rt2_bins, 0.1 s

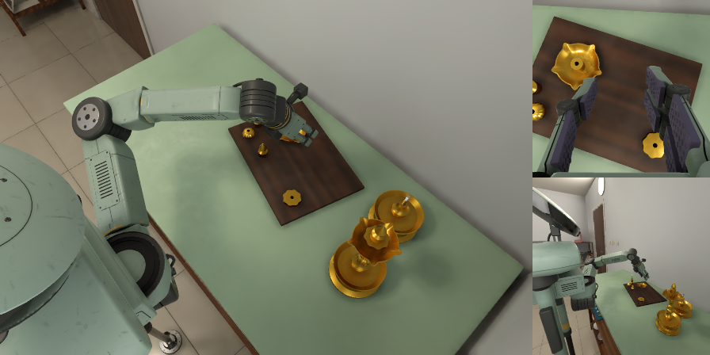R 726 79 169, 56 3 -83, 6 -100 0, 52. Base. Camera 278 -312 901, 34 40 -85, 75 -66 -1

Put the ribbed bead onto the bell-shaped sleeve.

0 123 146 122 128 121 131 145 128 128 128
